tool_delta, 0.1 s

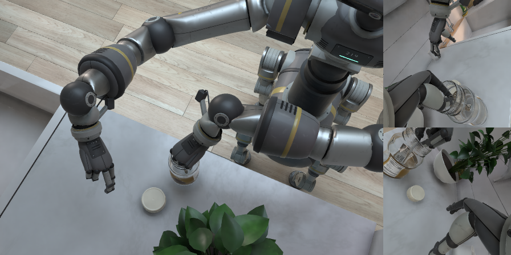R -224 872 242, -28 93 -24, 59 -3 -81, 81, tips 12 -9 104, 20 87 105, 6 88 106, -8 34 55, -18 33 50. L -22 880 282, -1 100 0, 83 0 55, 0, tips 13 -34 104, 14 -44 105, 5 -38 52, -8 -35 47, -18 -35 43. Camera 1935, 0 93 38, 100 0 0

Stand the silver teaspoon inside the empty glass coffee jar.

R500500500500500500500t500500500i500500500m500500500r500500500l500499500 L500500503500500500500t503485494i503514494m500500501r500501501l500500500
